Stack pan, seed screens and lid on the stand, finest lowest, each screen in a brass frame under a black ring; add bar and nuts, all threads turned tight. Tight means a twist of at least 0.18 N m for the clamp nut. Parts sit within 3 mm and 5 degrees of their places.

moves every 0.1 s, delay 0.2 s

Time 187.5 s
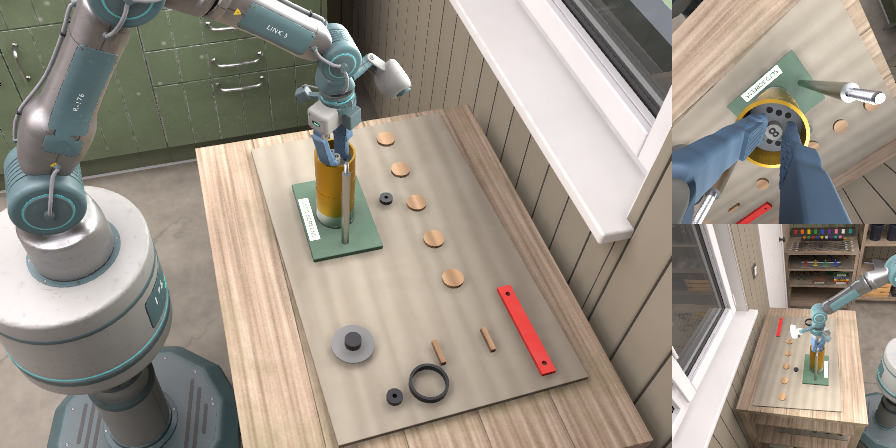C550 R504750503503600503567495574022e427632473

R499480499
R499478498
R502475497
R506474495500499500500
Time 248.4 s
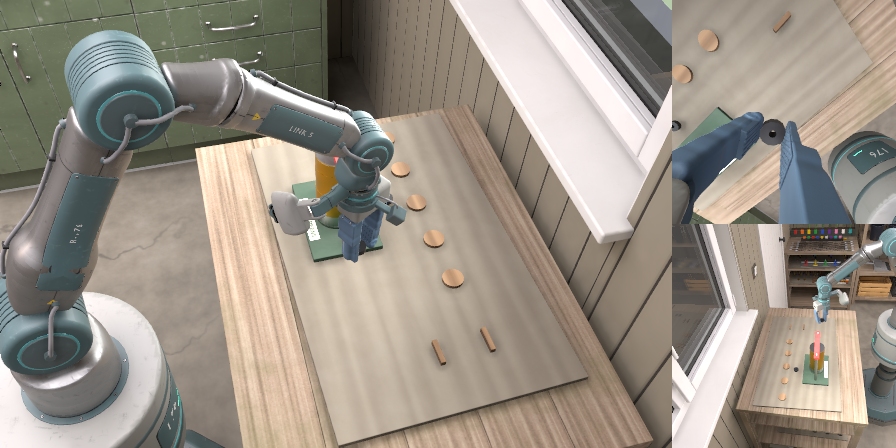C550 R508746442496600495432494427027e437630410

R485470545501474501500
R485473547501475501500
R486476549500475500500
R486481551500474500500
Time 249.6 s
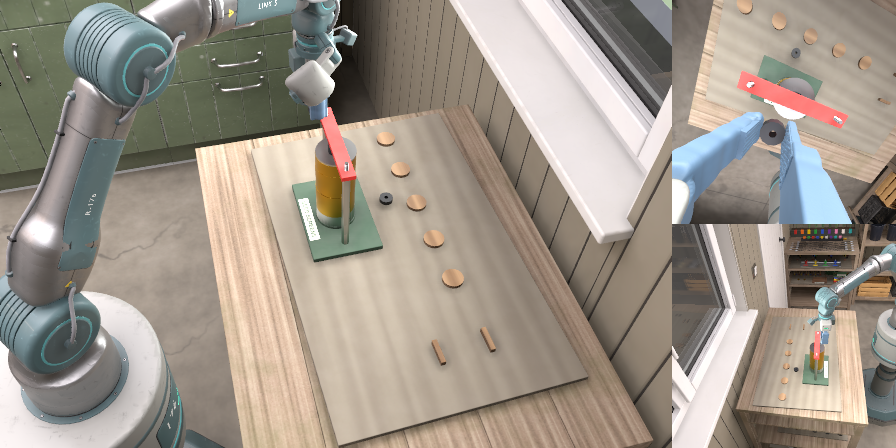C550 R493722505501600493537493407027e433638437

R506511508
R503506501501500499500
R502502500
R500501500
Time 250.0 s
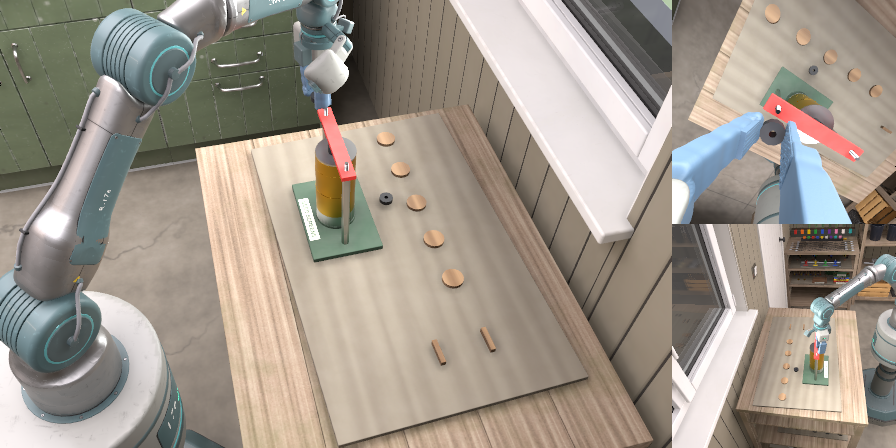C550 R495728516502600493549493413027e437646445

hold
hold
hold
hold
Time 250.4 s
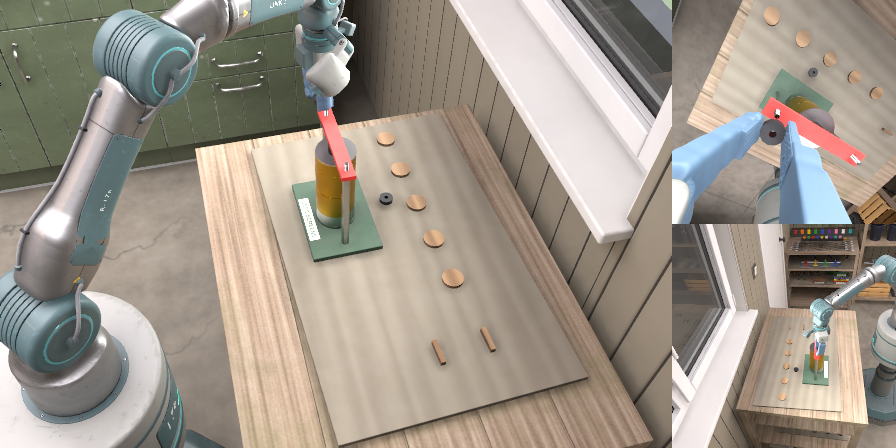C550 R496729516502600494549494413027e437646445

hold
R499498498
R499498497
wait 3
R499499499
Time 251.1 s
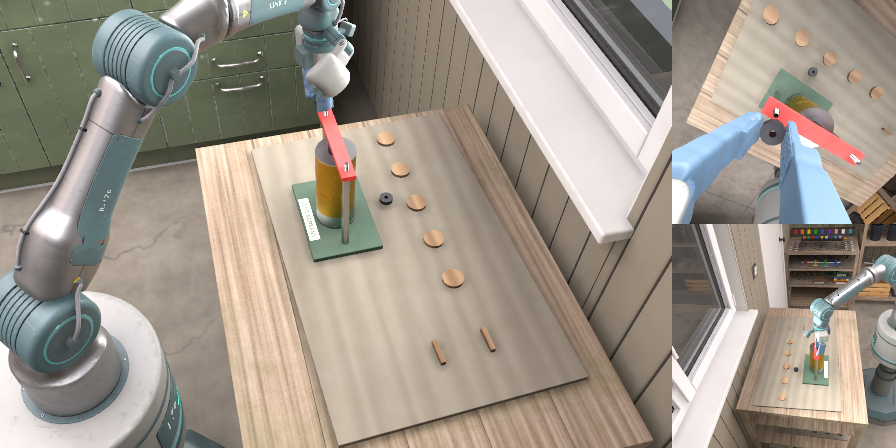C550 R496729516502600494549494413027e437646445

R501501500
R503502501
R503503501
R503503500
R503502500
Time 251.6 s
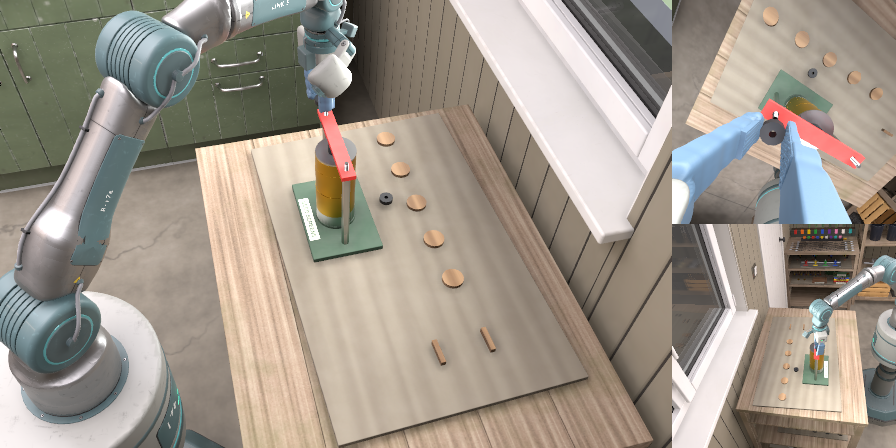C550 R497730517502600494549494413027e438647445

R502502500
R501502500
R500503499
R500504499
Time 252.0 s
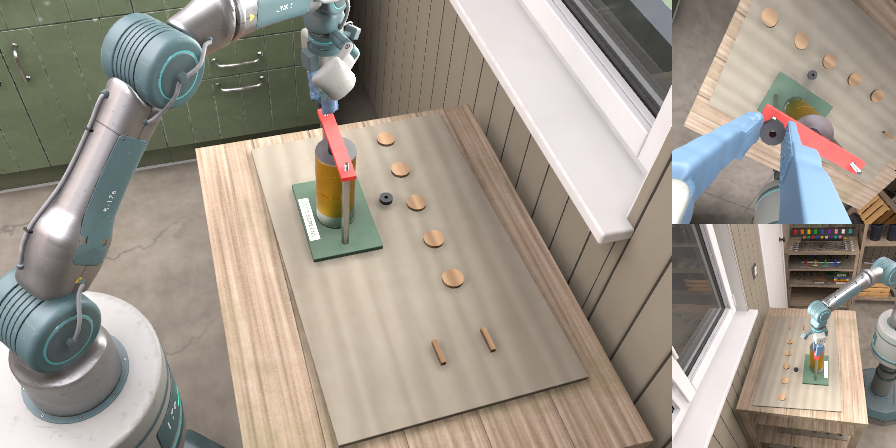C550 R498731517502600494549494413027e439648446

R499505499
R499505499
R499505498
R499504498
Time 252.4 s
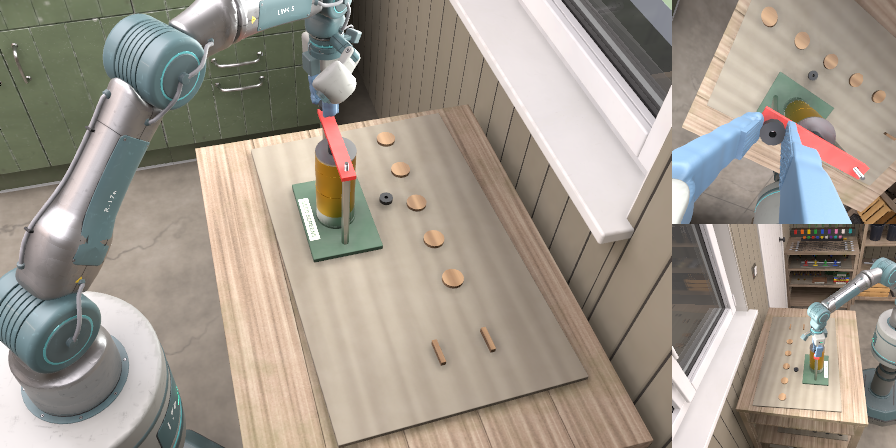C550 R499734517502600494549494413027e439649447

R499504498
hold
R499498499
R499498498
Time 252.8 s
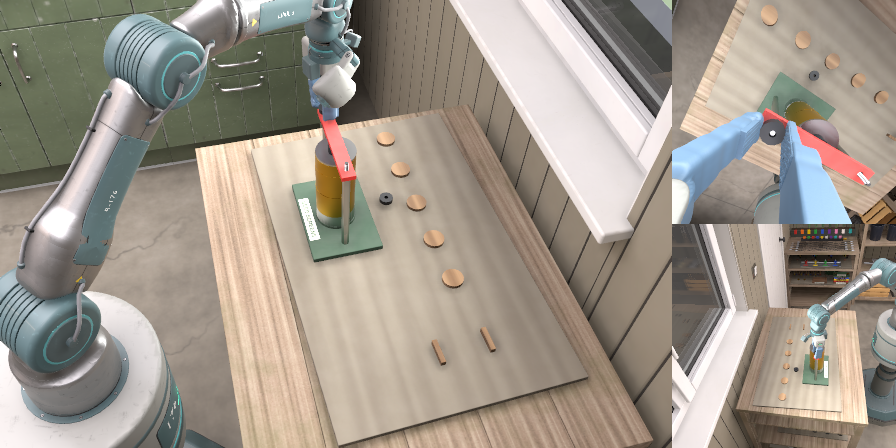C550 R499736517503600494549494413027e439649447

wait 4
R499498498500502500500
R498498497500511500500
R497499497500523500500
R495499496500539500500
